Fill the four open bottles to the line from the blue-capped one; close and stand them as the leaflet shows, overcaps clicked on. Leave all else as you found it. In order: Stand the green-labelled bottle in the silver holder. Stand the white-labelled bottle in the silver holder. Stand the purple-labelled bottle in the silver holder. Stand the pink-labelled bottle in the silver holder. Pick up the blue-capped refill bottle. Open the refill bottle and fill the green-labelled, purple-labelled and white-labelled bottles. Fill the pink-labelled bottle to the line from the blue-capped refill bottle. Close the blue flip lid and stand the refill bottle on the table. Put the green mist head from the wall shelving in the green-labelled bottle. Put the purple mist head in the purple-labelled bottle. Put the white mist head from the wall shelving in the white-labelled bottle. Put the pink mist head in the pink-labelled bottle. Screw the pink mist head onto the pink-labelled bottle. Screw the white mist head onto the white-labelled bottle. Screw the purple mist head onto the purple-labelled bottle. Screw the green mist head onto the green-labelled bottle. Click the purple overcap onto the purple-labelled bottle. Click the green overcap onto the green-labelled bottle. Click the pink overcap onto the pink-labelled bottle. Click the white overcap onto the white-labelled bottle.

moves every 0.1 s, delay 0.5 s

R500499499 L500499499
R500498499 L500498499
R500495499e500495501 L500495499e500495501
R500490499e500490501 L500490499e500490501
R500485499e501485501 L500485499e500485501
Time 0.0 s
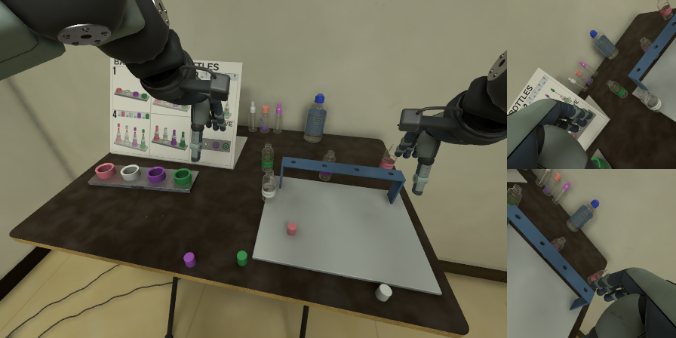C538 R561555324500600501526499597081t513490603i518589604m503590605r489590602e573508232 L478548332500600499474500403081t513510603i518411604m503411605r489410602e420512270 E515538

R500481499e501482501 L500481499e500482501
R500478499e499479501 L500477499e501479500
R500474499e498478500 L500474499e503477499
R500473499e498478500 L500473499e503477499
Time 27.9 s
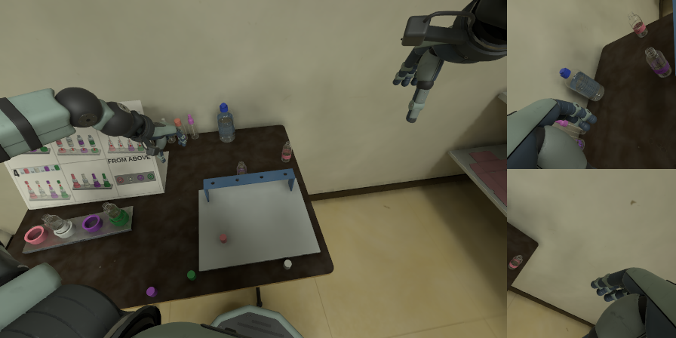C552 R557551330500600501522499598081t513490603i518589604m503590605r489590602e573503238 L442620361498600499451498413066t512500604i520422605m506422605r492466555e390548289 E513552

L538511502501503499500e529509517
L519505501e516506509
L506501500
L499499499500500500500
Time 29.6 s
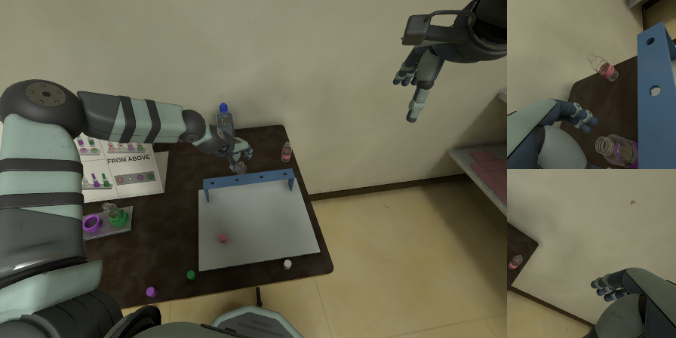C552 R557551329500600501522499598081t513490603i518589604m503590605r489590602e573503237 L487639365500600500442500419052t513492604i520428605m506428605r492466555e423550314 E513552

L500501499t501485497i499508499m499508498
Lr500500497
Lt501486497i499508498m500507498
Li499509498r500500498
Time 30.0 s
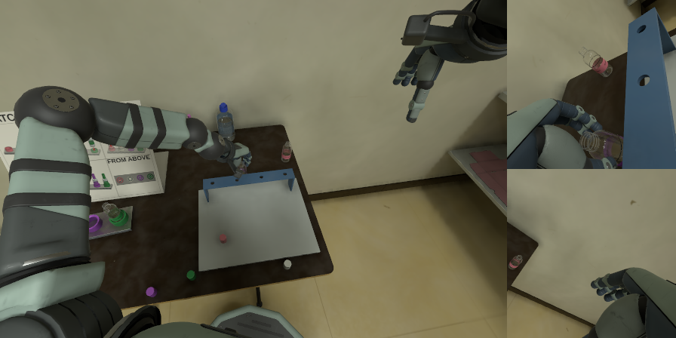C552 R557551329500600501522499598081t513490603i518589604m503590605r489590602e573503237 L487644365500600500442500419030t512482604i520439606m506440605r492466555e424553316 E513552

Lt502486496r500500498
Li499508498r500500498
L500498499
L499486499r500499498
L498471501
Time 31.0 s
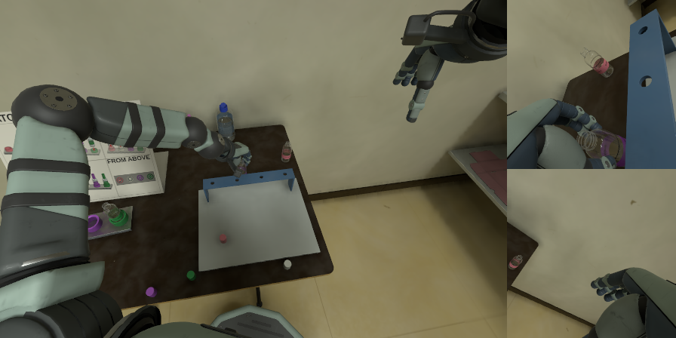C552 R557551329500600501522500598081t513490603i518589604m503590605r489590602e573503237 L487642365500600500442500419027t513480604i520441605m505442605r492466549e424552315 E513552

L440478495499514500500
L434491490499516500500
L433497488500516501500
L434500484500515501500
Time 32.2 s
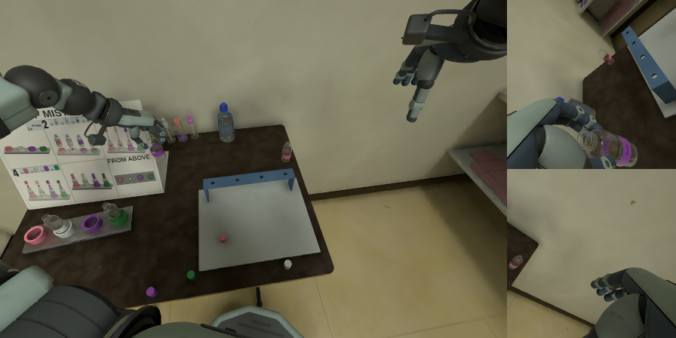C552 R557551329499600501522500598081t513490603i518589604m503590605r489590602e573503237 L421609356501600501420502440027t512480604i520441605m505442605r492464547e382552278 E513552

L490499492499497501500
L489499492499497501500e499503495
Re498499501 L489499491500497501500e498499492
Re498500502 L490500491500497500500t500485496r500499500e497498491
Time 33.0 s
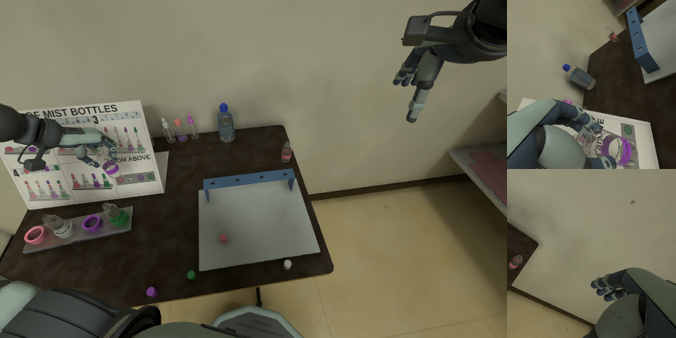C552 R557551330500600501522499598081t513490603i518589604m503590605r489590602e574503238 L400610344500600500431500428027t512480604i520441605m505442605r492464547e376575269 E513552

L467516472500492500500e495511468
L464531463500492500500e495509455
L473543464e497502455
L483546470e500497463
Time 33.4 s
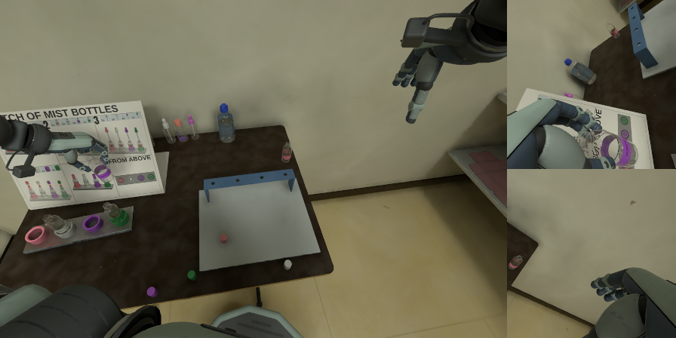C552 R557551330500600501522499598081t513490603i518589604m503590605r489590602e574503238 L395611341500600500434500425027t511480604i520441605m505441605r492463547e375575265 E513552

L491540477
L496526486
L498511493
L500502497
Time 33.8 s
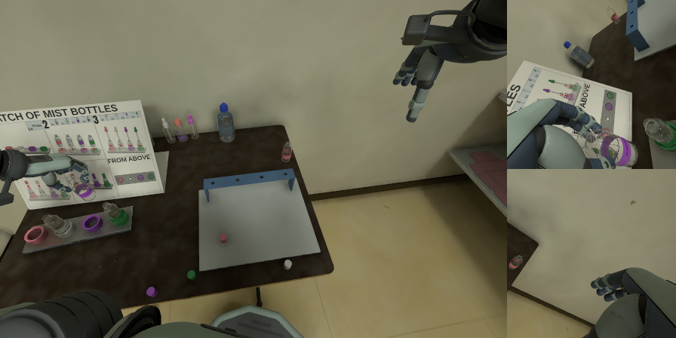C552 R557551330500600501522499598081t513490603i518589604m503590605r489590602e574503238 L382620329500600500441501419027t511480604i520441605m505441605r492463547e373578252 E513552

hold
hold
hold
L499503500
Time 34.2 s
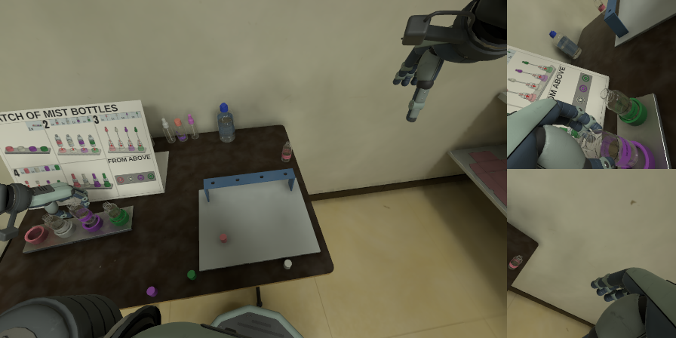C552 R558551330500600501522499598081t513490603i518589604m503590605r489590602e574503238 L378635321500600500441500419027t511480604i520441605m505441605r492463547e373578240 E513552

L497507501499500499500t503485496
L498509500
L500509499
L501510498
L501509499
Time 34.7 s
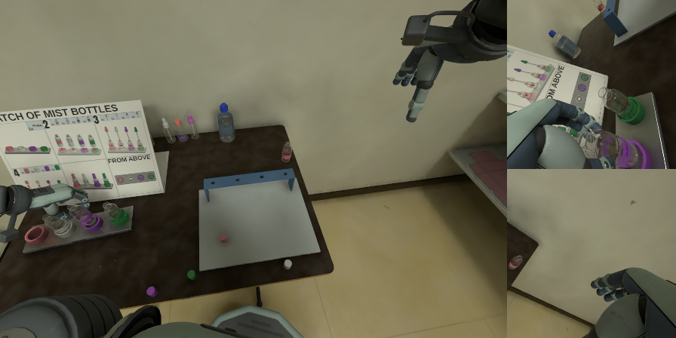C552 R557551330500600501522499598081t513490603i518589604m503590605r489590602e574503238 L378635321500600500441500419027t511480604i520441605m505441605r492463547e373578240 E513552

L500506499
hold
L501500499
hold
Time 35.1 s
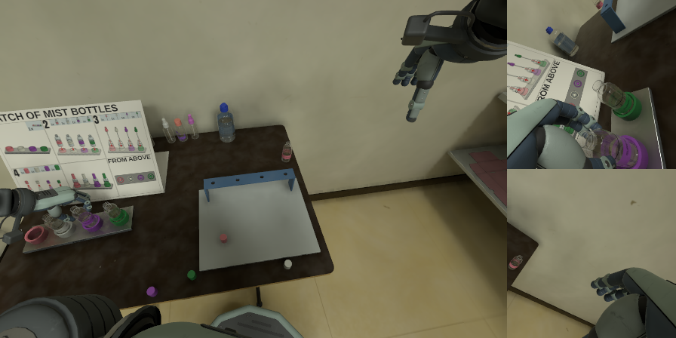C552 R557551330500600501522499598081t513490603i518589604m503590605r489590602e574503238 L378639321501600499441500419027t513480604i520441605m505442605r492463547e373578241 E513552

Lt500489497i499506499m500505499
L501498499t500496500i500502500m500502500
Lt500501500i500499500m500499500
hold
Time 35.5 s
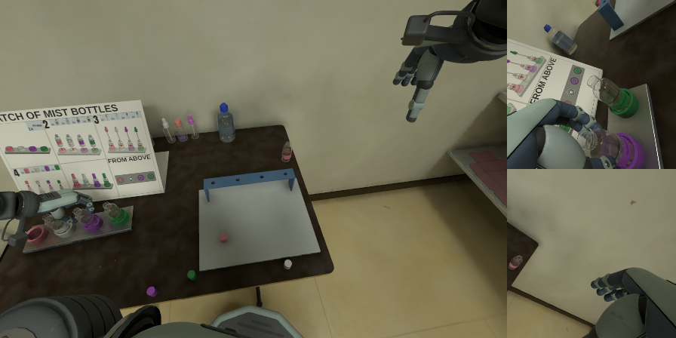C552 R557551330500600501522499598081t513490603i518589604m503590605r489590602e574503238 L377642322501600499441500419027t513480604i520440605m505442605r492463547e373578241 E513552

Li500499500
Lt500501500i500499500m500499500
Lt500503500i500497500m500497500
Lt500507500i500494500m500493500r500501502
Lt500509500i500491500m500490500r500502505
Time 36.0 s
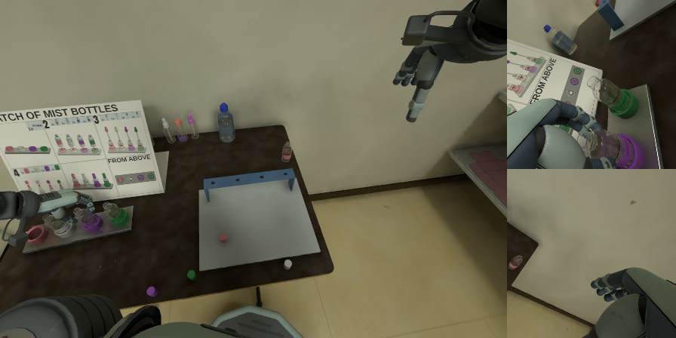C552 R557551330500600501522499598081t513490603i518589604m503590605r489590602e574503238 L378642322501600499441500419029t512482605i520440605m505441605r492463547e373578241 E513552

Lt500511500i500489500m500489500r500502505
Lt500511500i500488500m500489500r500502505
Li500493500m500492500r500501504
hold
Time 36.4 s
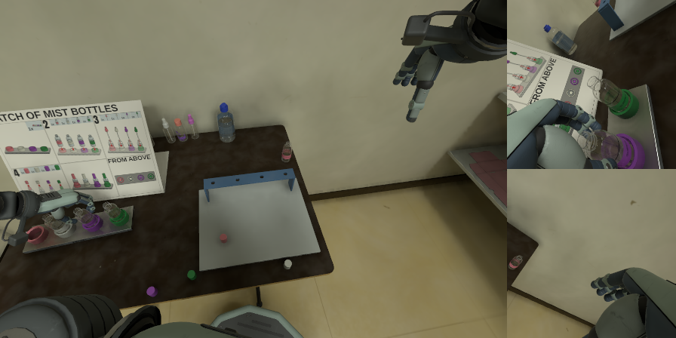C552 R557551330500600501522499598081t513490603i518589604m503590605r489590602e574503238 L378642322501600499441500419034t512484604i520437605m505438605r492463547e373578241 E513552

Li500499500
Lr500500501
hold
L500498499
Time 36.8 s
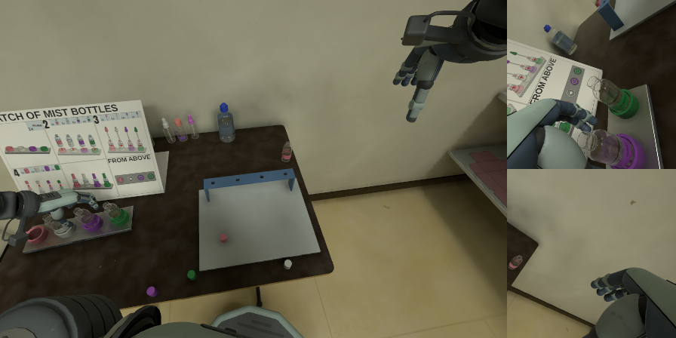C552 R557551330500600501522499598081t513490603i518589604m503590605r489590602e574503238 L378642322501600499441500419060t512496605i520424606m505425605r492466553e373578241 E513552

hold
L501498499
hold
L501495499
L502482499
L506469501
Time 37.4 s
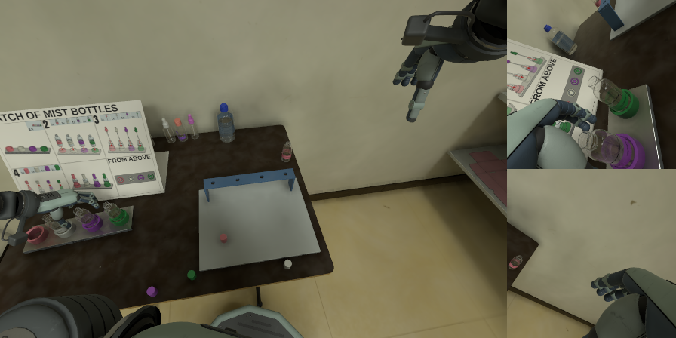C552 R557551330500600501522499598081t513490603i518589604m503590605r489590602e574503238 L377641322501600499441500419065t512499604i520422606m505422605r492466555e373578241 E513552

L525469510500501500500
L546477520500502500500
L556485525500503500500
L560490526501503500500
L560493525501503500500
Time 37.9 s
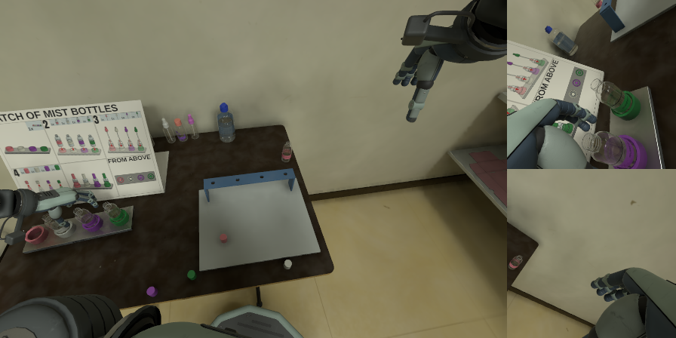C552 R557551330500600501522499598081t513490603i518589604m503590605r489590602e574503238 L378636322501600499441500419065t512499604i520422606m505422605r492466555e373577241 E513552

L561493525500503500500
L560493525500503500500
L561494526501503500500
L561495526501503500500
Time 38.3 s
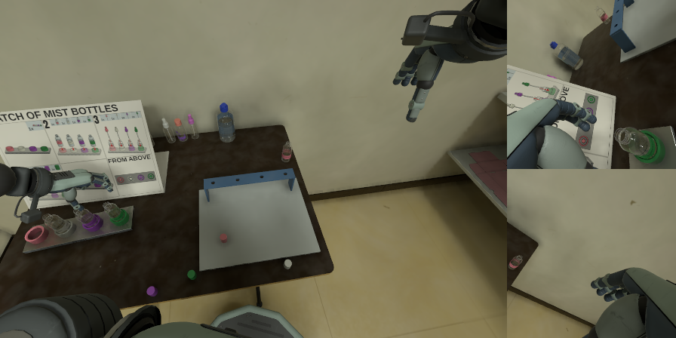C552 R558551330500600501522499598081t513490603i518589604m503590605r489590602e574503238 L394628329501600499439500421065t512499604i520422606m505422605r492466555e373577247 E513552

L561496525501503500500
L560498525501503500500
L560500525500503500500
L561501526500503500500e537494549
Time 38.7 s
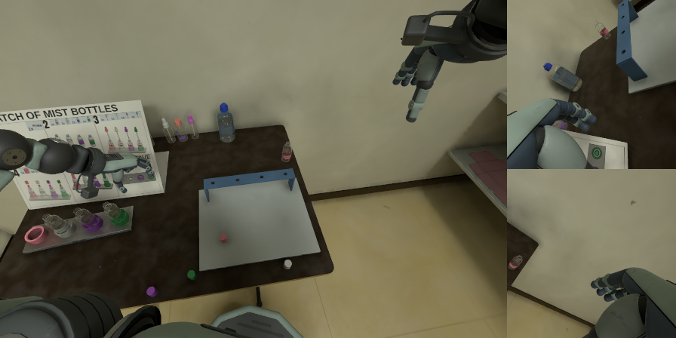C552 R557551330500600501522499598081t513490603i518589604m503590605r489590602e574503238 L420625341501600499436500423065t512499604i520422606m505422605r492466555e374573264 E513552

L561502525501503500500
L560505525501503500500
L559506525501503500500
L559507525501503500500
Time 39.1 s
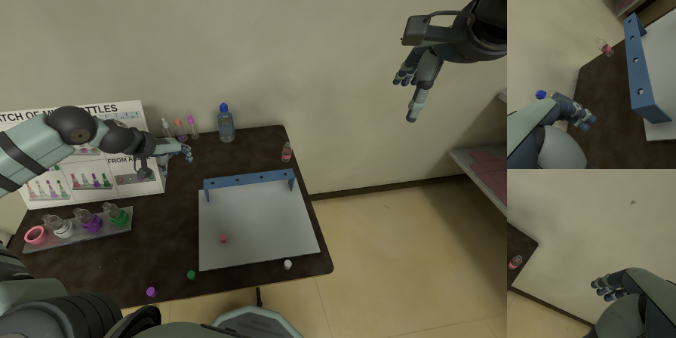C552 R557551330500600501522499598081t513490603i518589604m503590605r489590602e573503238 L446624352500600500432500426065t512499604i520422606m505422605r492466555e383568286 E513552

L560508525501503500500
L560508525501503500500e563508524
L559508525501503500500
L557508523501503500500
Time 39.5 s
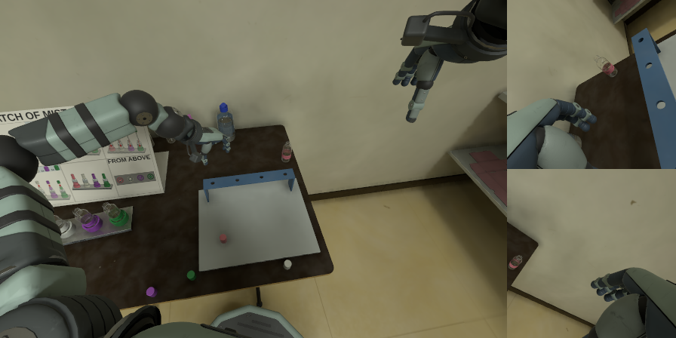C552 R557551330500600501522499598081t513490603i518589604m503590605r489590602e573503237 L475626365500600499429500430065t512499604i520422606m505422605r492466555e407565310 E513552

L555508523501503500500
L546506519501502500500
L535504515
L518501508501501500500
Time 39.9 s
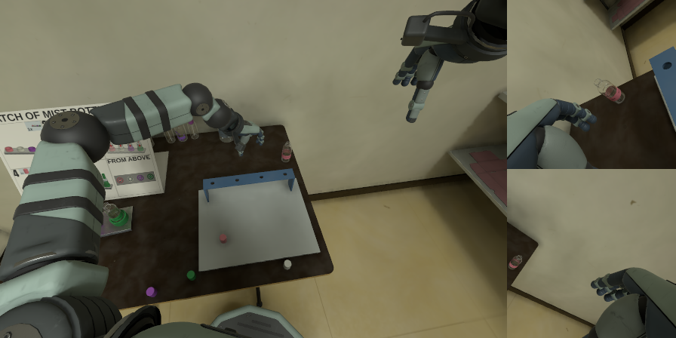C552 R557551329500600501522499598081t513490603i518589604m503590605r489590602e573503237 L498630375500600499426500433065t512499604i520422606m505422605r492466555e427566319 E513552

hold
L498498500
hold
hold
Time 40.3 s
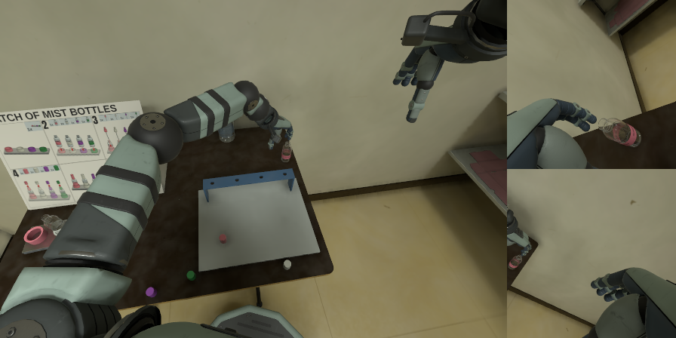C552 R557551329499600501522499598081t513490603i518589604m503590605r489590602e573503237 L523634386500600499423499436065t512499604i520422606m505422605r492466555e463570319 E513552

L499500498
hold
L498499497
L497499497
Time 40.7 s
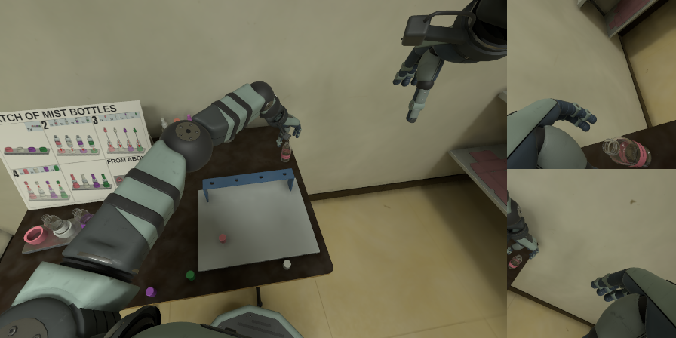C552 R557551329499600501522499598081t513490603i518589604m503590605r489590602e573503237 L526634388500600500423500437065t512499604i520422606m505422605r492466555e467571319 E513552

hold
hold
hold
L500507498t501497500i500502500m500503500
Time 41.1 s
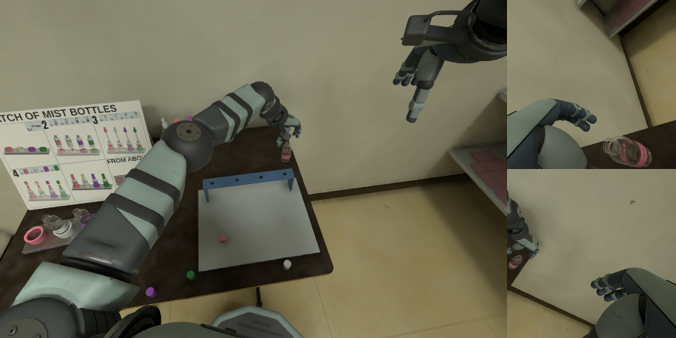C552 R557551329499600501522499598081t513490603i518589604m503590605r489590602e573503237 L526634388500600500423500437065t512499604i520422606m505422605r492466555e467571318 E513552

L501514498t501493500i500506500m500507500
L501517499t500490500i500509500m500510500
L502515499t500489500i500510500m500511500
L501513498t500489500i500511500m500511500
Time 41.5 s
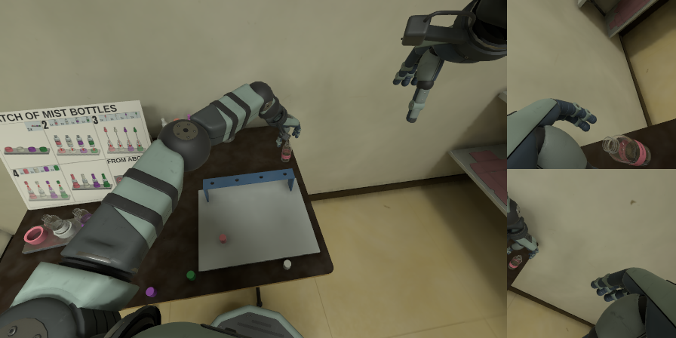C552 R557551329499600501522499598081t513490603i518589604m503590605r489590602e573503237 L526634388500600500423500437065t512499604i520422606m505422605r492466555e466571319 E513552

L500511498t500489500i500511500m500511500
L498508498t500490500i500508500m500505500
L499506498t500497500i500506500m500505500
Li500502499m500502499
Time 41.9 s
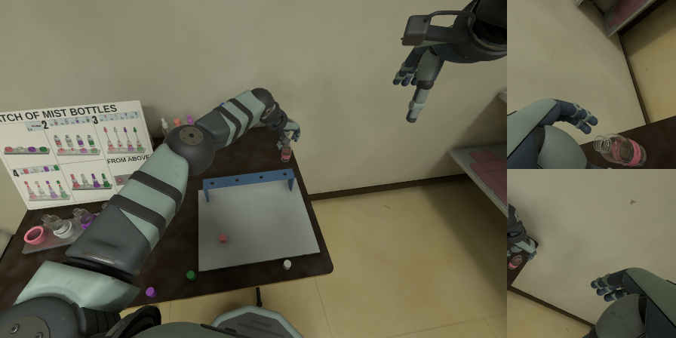C552 R557551329499600501522499598081t513490603i518589604m503590605r489590602e573503237 L526639388500600500423500437053t513493604i520427606m505428605r492466555e468574318 E513552

L499503497t501493498i499505499m500504499r500500499
L498501498t501486496i499506498m500506498r500500497
Lt501484496i499507498
Lt501485496i499508498m500507498
